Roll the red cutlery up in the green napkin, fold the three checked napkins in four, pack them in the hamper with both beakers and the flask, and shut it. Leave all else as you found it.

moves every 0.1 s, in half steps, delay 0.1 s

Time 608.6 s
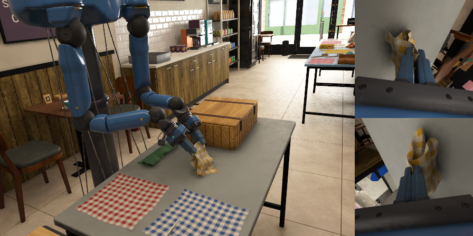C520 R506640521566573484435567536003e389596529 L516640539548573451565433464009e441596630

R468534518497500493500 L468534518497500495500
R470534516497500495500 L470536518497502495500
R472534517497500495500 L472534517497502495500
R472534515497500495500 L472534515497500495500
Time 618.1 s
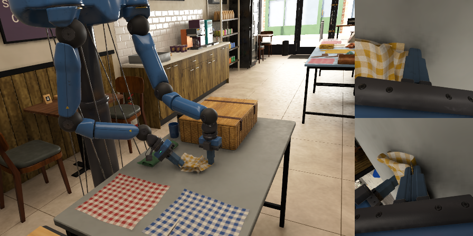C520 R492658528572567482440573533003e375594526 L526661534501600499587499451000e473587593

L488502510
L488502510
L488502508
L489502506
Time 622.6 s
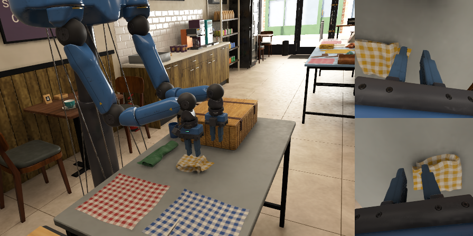C520 R507635507506600500413505549029e426590523 L535636543500600499587499451026e476587597

R523490480499500506500 L509486508
R515494487499500504500 L507488508
R506498493
R500498498 L500498502500500500503
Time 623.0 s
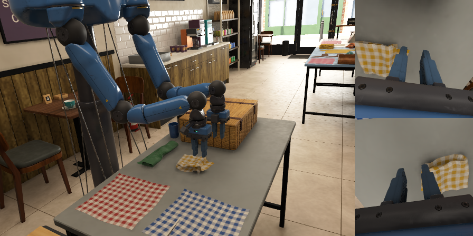C520 R513633502500600500413500549029e435586520 L537633545500600499587499451026e477587597

R500498500500500500500
hold
hold
L500498500500500500503
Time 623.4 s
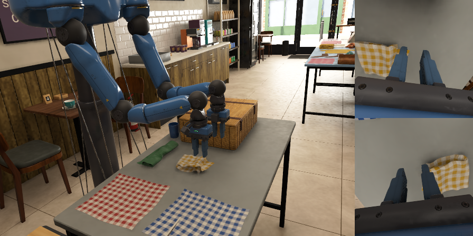C520 R513633502500600500413500549029e435586519 L537633545500600499587499451026e477587597

hold
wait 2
B499498500
B494492500
R498500500 B487484500
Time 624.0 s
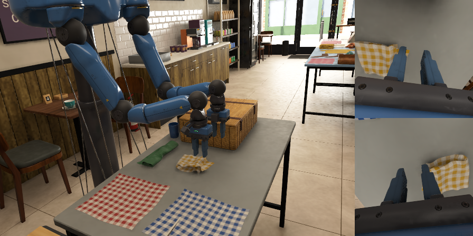C520 R513633502500600500413500549029e435586519 L537633545500600499587499451029e476587597

B480476500
B475470500
B471466500
B469463500
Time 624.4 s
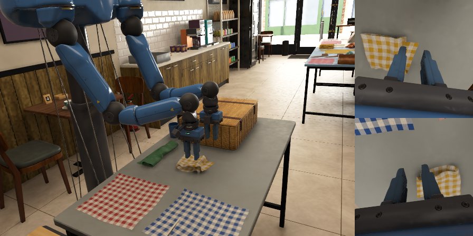C520 R501633497500600500413500549029e424586515 L526633541500600499587499451029e465587593

B470463500
L502502500 B472465500
B474469500
B478475500
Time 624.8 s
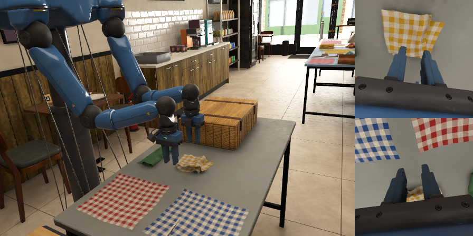C520 R481633489500600500413500549029e404586507 L505633533501600499587499451029e445587585

B484481500
B491489500
B497495500
B499493500
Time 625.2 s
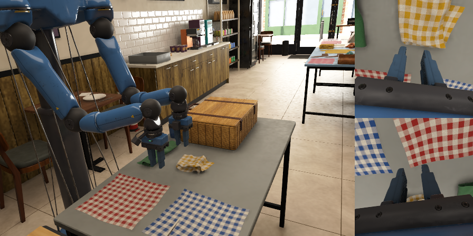C520 R469633485501600500413501549029e393586503 L494633528501600499587499451029e434587581

B498482500
B495470500
B493460499
B491454499
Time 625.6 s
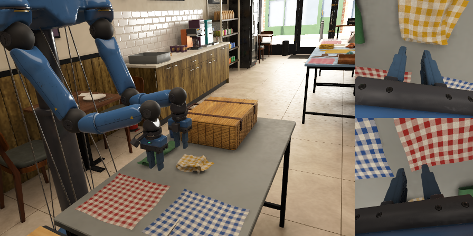C520 R468633481499600499413500549029e389586497 L492634524500600498587500451029e430587575

B491451500
B491451500
B492455500
B493462500
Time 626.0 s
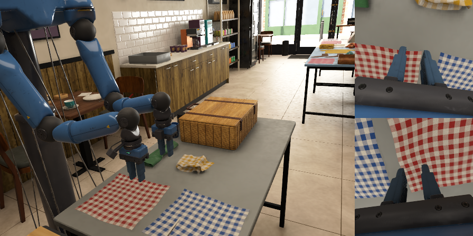C520 R451633462501600500413500549029e375586480 L476633505501600499587499451029e416587558

B495471500
B497480500
B499491500
hold
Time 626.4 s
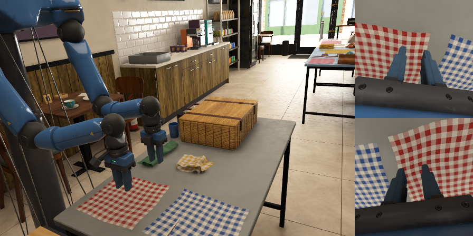C520 R443633451500600500413500549029e366586469 L467633494501600499587499451029e407587547

hold
hold
hold
hold
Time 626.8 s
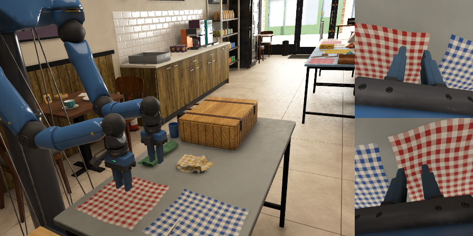C520 R444633452500600500413500549029e366586469 L468633495500600499587499451029e407587547

R498508489 L499508494 B500500500
R504520482 L505520495
R507530479498498502500 L511532494
R510534473495498503500 L516540493500498500500
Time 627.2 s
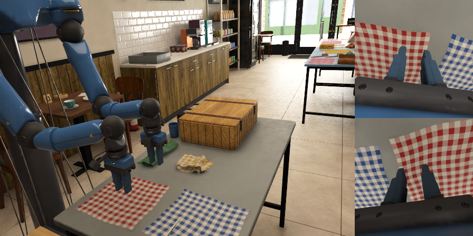C520 R443635449500600500413500549029e366585469 L468635494501600499587499451029e408587547

R509538469 L514544491
R505538466496500501500 L512542490
R505538468 L508540491500498500500
R506536473498498500500 L508536493
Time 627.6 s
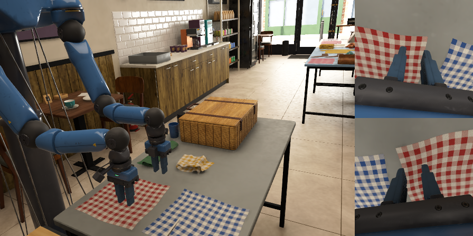C520 R445644443498600497412500548029e369584466 L471645493500600499588500452029e410585545

R504536480 L507534495
R505532487498500502500 L505530497
R502528492 L502524498
R499526496 L502522498
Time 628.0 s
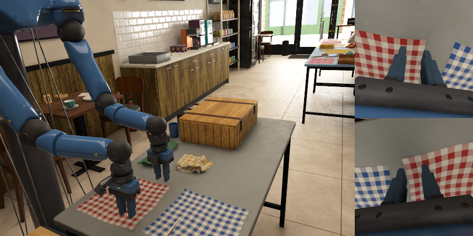C520 R446652438498600496412500547029e372581464 L473653491500600499588500453029e412583543

R500524498 L500520500
R500520498 L498518500
R500520500 L500520500
R500520500 L502518500
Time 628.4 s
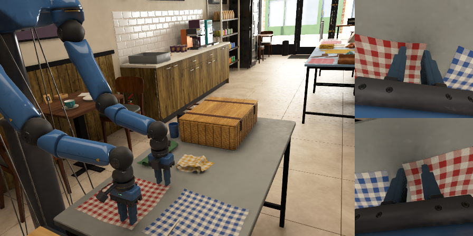C520 R447657438497600496412500547029e374580463 L473657491500600499588500453029e413583542

R500518500 L500516500
R500516500 L500514500
L500508500
R498504502500500500497
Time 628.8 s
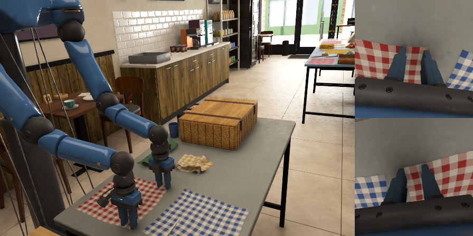C520 R447661437498600495412500547029e375579463 L473661491500600499588500453029e414582542

L500502500500500500497
hold
hold
L500502500500500500509
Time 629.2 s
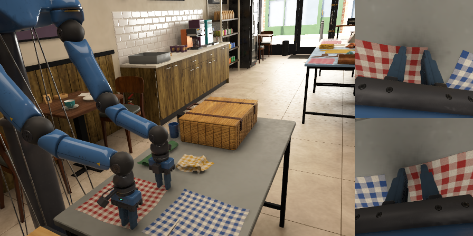C520 R447661438498600495412500548026e375579463 L473661491500600499588500453029e414582541

hold
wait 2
R498504500500500500503
hold
hold
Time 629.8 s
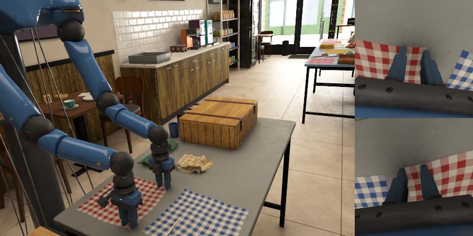C520 R447661438498600495412501548026e375579463 L473661491500600499588500453028e414582541

R498504502500500502497 L498502502500500500496
R496504501500500502490 L496502501500500500492
R493504503 L496502501
R493504503500500500496 L495502503500500500490
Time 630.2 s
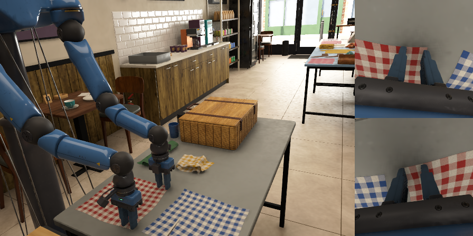C520 R447661438498600495412500548020e375579463 L473661491500600499588499453028e414582542

R493504503 L495502503
R493504503500500502496 L495502503500500500494
R493504503
R493504503500500500494 L495502503500500500494
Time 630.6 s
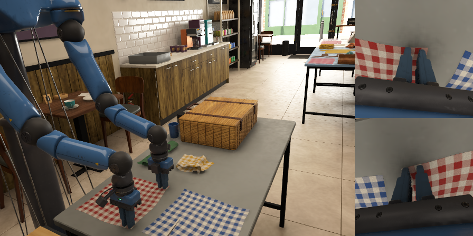C520 R446661438498600495412501548013e374580464 L472661492500600499588499453012e413583542

R491504504500500500494 L493502505500500500494
R489504506500500502495 L491502504500500500495
L493502503
R495504503
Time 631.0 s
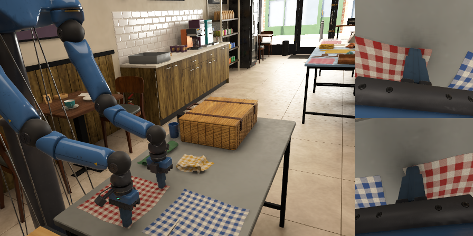C520 R444661439498600495412501548000e372582464 L471661492501600499588499453000e411584544

hold
hold
hold
R498498502500500500510 L498498500500500500510
R498492502500500500520 L498492500500500500516
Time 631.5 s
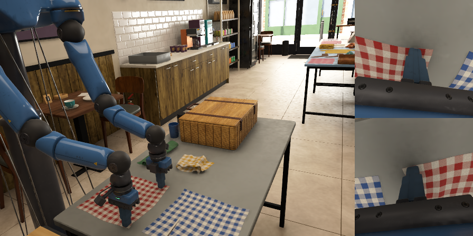C520 R444661439498600495412501548000e371582465 L470661493501600499588499453000e411584544

R497488503 L500490500
R497488503500500500527 L500490500500500500526
R495492503 L500490502
R495496503500500500508 L502492500500500500521
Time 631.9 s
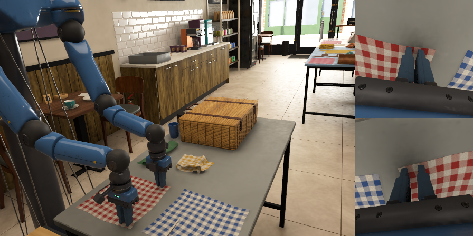C520 R443659439498600495412501548025e370583465 L470660492500600499588499453016e411585544

R495498503
R497498503500500500506 L502498500500500500505
R497500503 L502500500
R497500503500500500504 L502504500
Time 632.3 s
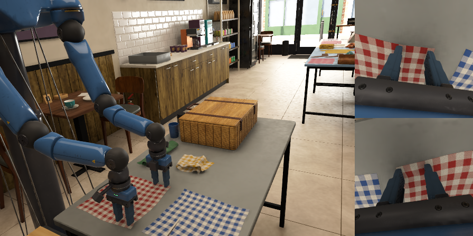C520 R442659440498600495412501548038e369584466 L470659493500600499588499453042e411584544

R497502503 L500506500
R498506502 L500506500
R498510502 L500508500
R500510500 L500508500
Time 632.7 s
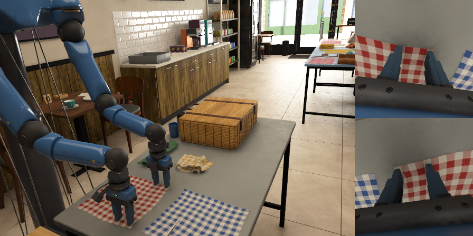C520 R442660441498600495412500548042e368584466 L471660493500600499588499453042e411584544

R500508500 L500506500
R500506500 L500504500
R500504500 L498504500
R498504500500500500497
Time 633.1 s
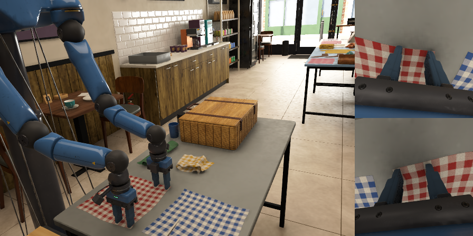C520 R442661441498600495412500548043e369584466 L471661493500600499588499453042e412584544

R498504500500500500490 L500502500
R500504500500500500490
R500504500500500500490
R498504500500500500509
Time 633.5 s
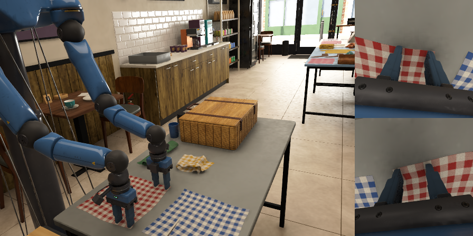C520 R442661441498600495412501548043e369584466 L471661493500600499588499453042e412584543

R498504500
hold
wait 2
R500504500500500500495 L500502500500500500494
hold
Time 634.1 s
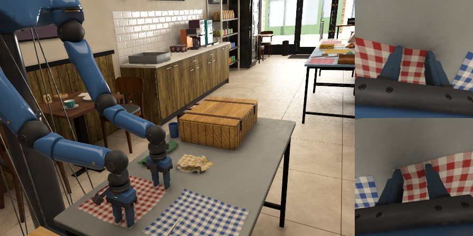C520 R442661441498600495412501548041e369584466 L471661493500600499588499453042e412584543

hold
hold
R498504500500500502497
hold
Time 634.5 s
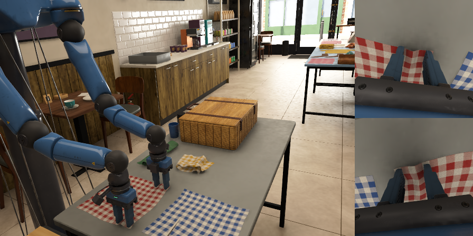C520 R442661441498600496412500548034e369584466 L471661493500600499588499453036e412584543

hold
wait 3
R498504500500500500503
hold
hold
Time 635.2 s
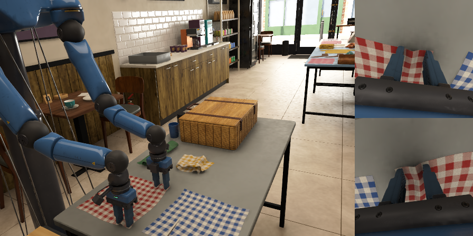C520 R442661441498600496412500548034e369583466 L471661493500600499588500453036e412584543

hold
R500504500500500500497
hold
R498504500
R498504500500500502509
hold
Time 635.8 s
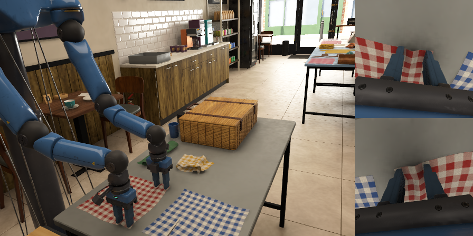C520 R442661441498600496412500548033e369584466 L471661493500600499588499453036e412584543

hold
hold
hold
hold
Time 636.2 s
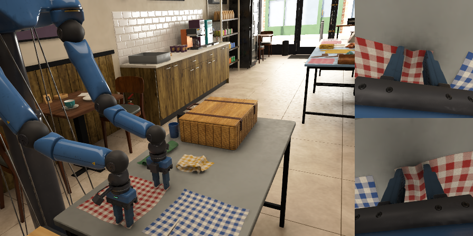C520 R442661441498600496412500548035e369583466 L471661493500600499588499453036e412584543

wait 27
R498504500500500500494 L500502500500500500493
hold
hold
hold
R500504500500500502497
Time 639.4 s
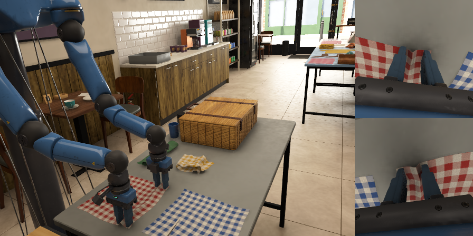C520 R442661441498600496412500548030e369584466 L471661493500600499588500453029e412584543

hold
hold
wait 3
R498504500500500500490 L500502500500500500490
L500502500500500500490
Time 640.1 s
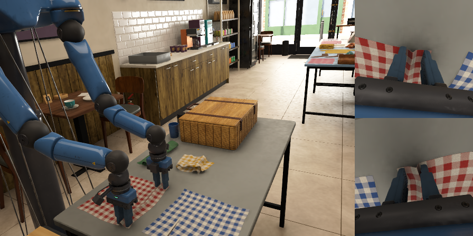C520 R442661441498600496412500548027e369583466 L471661493500600499588499453029e412584543

L500502500500500500490
hold
R498504500500500500497 L500502500500500500492
hold
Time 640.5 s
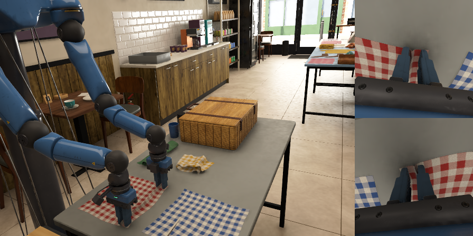C520 R442661441498600496412500548014e369583466 L471661493500600499588500453019e412584543

hold
hold
hold
hold
R498504500500500502503
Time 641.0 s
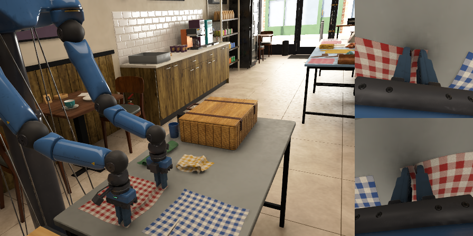C520 R442661441498600496412501548014e369584466 L471661493500600499588500453016e412584543

hold
hold
hold
R500504500498500500497
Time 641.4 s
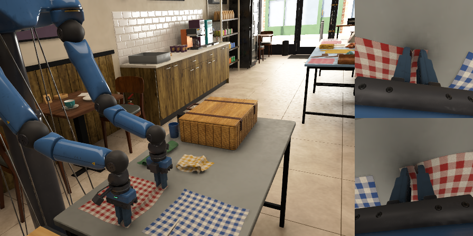C520 R442661441498600496412500548017e369583466 L471661493500600499588500453016e412584543

hold
hold
R498504500500500500509
hold
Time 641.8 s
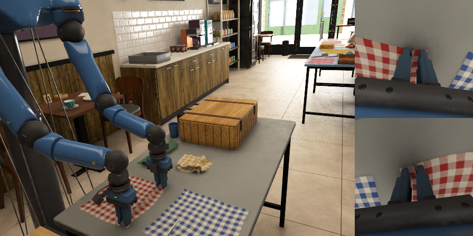C520 R442661441498600495412501548014e369584466 L471661493500600499588499453016e412584543

hold
hold
hold
hold
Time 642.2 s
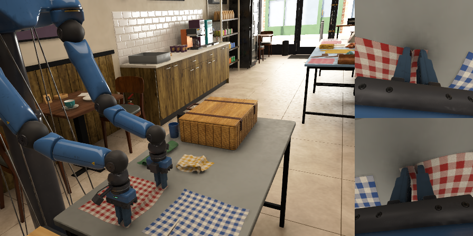C520 R442661441498600495412501548016e369584466 L471661493500600499588500453016e412584543

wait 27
R498504502500500502492 L500502500500500500492
R498504502500500502492 L500502500500500500492
R500504500500500500492 L500502500500500500492
R500504500500500500495
hold
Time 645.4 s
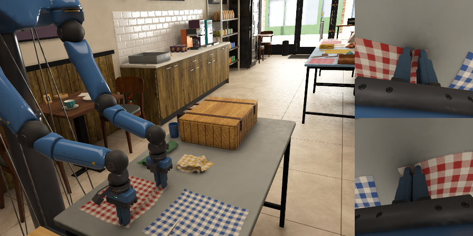C520 R442661441498600495412501548006e369584466 L470661493500600499588499453014e412584543

L502502500500500500495
hold
R498504500500500500490
hold
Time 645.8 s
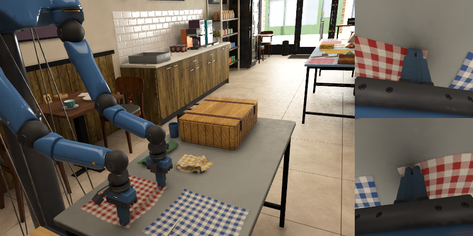C520 R442661441498600495412501548002e369584466 L471661493500600499588499453002e412584544

hold
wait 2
R496494501 L496492501
R491484504 L493482505
R491476506 L491474506
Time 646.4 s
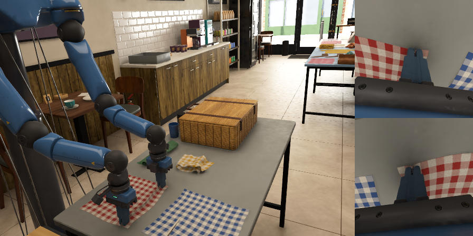C520 R441661441498600495412501548002e368584466 L470661493500600499588499453002e411584544

R486474507 L486472507498500500500
R484472509 L484472509498500498500
R483476511498500498500 L481474510
R483478511 L481476510498500498500
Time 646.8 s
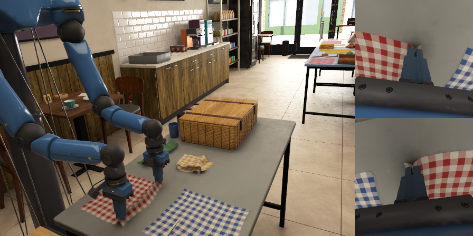C520 R439655442498600495412501548002e364587468 L468655494501600499588498453002e407587547

R481480510498500498500 L481480510497500495500
R479480510497500495500 L479482512497500495500
R479482512497500493500 L479482512497500495500
R479484512495500493500 L479482512497500493500
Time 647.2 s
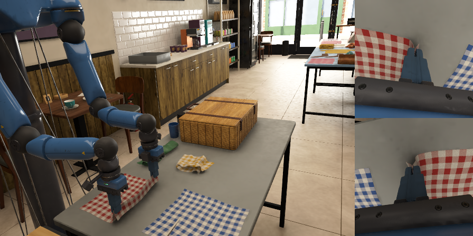C520 R435651445501600493412505548002e357590470 L463650497504600497588495453002e401590552

R479486512495498493500 L477484512497500493500
R479488514495500493500 L477488513496500491500
R477490513494500491500 L477490513494500491500
R477492512494500489500 L477492513494500491500
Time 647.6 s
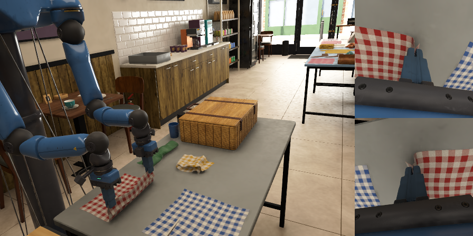C520 R430647448507599490412511547002e348593473 L458647500510599494588488453002e394593557

R477494513494500489500 L474494515494500489500
R477498513492500488500 L475496513492500488500
R477500513492500488500 L477500513492500488500
R477504513492500488500 L477504513493500486500
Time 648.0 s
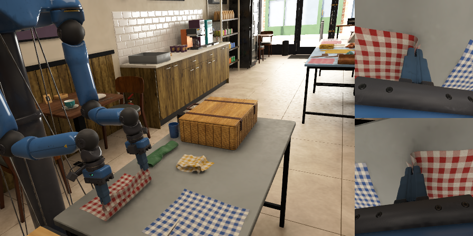C520 R425646451516598485414521546002e338595476 L453645503518598489586479454002e385595565

R477506513493500486500 L477506513493500486500
R477508512493500486500 L477510513493500486500
R479510512493500486500 L477512512493500486500
R481514512493500486500 L479514512493500486500
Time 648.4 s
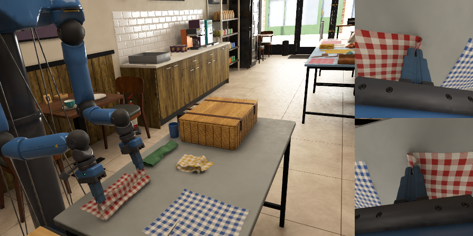C520 R420647453525595479417532545002e326596479 L448647506528595484583467456002e377596574

R481516510491500486500 L481516512491500486500
R481518510491500486500 L481518510491500486500
R484518509493500484500 L484518509491500486500
R486520509493500484500 L484520509491500486500
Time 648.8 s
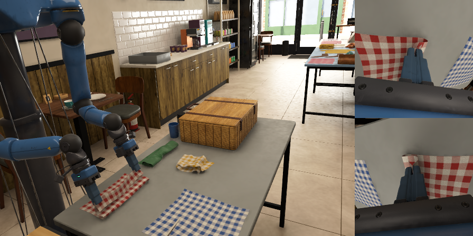C520 R416651456535590473421544542002e316596480 L443650508538590478579456458002e369595582

R486520509491500486500 L484522509493500486500
R486522507491500486500 L486524507493500486500
R489524506493500486500 L489524506493500486500
R491520504494500489500 L491522506493500486500
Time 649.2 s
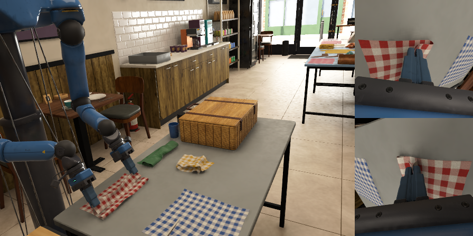C520 R412656458546583467427556539002e306594479 L440656510549583472573444462002e364593591

R493516503494500491500 L491518504494500489500
R495510503 L496510501
R498502502498500498500
R500500500
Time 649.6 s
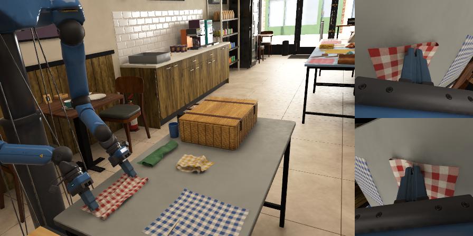C520 R411659459551579464430562537002e304594479 L438659511554578469569438463002e364593593

hold
R500500500500500500514 L502498500498500500514
R505496497 L504494499
R509490496500500500528 L507492495500500500528
